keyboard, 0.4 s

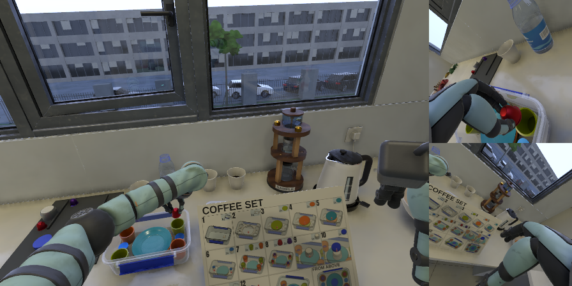R 185 182 151, 0 100 0, 38 0 93, 81, tips 13 -10 103, 18 89 104, 3 90 105. L -169 522 551, -1 100 0, 94 1 -35, 21, tips 12 -20 104, 18 -55 105, 4 -53 105. Base. Camera 1394, -2 43 90, 100 5 0

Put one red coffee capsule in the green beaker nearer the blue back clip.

L> a1 f39 x15
